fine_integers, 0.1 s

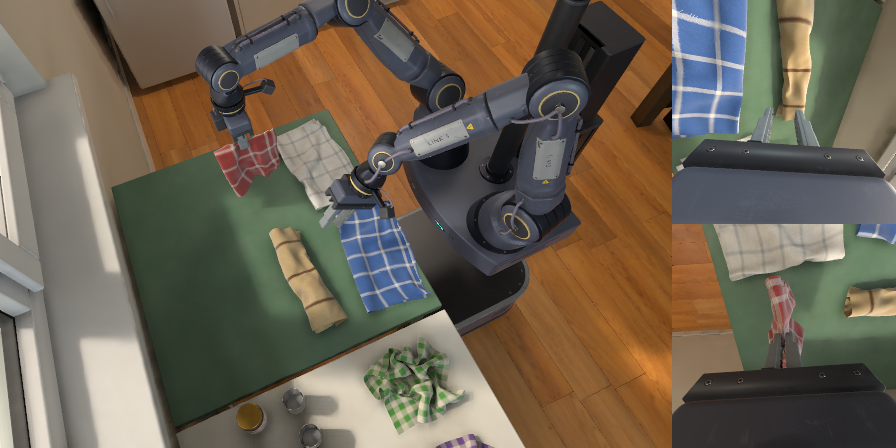R 573 -241 986, -1 0 -100, 0 100 0, 4. L 465 11 922, 57 -2 -82, 82 -4 57, 31. Base. Camera 659 493 1867, -18 -44 -88, -90 44 -3
57264,-24098,98637,6,-31356,2,416,46541,1054,92153,19125,18303,5727,3051,0,0,0

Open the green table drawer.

57039,-24099,98813,0,-31391,-5,556,46256,1044,92272,19078,18256,5790,3051,-2771,-485,-24
